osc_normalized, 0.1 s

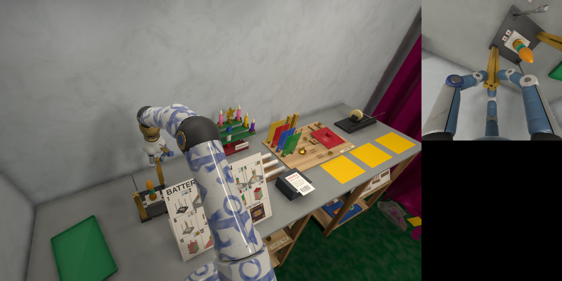R 685 40 210, 15 1 -99, 2 100 1, 21, tips 0 -17 146, 17 10 146, -16 10 146. Base. Camera 16 113 858, 68 -34 -65, -45 -89 0

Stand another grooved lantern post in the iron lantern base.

[-0.002, 0.001, -0.059, 0.000, 0.000, 0.000, 0.91, 0.000, 0.000, 0.000, 0.000, 0.000, 0.000, 0.000, 0.000, 0.000, 0.000, 0.000, 0.000]
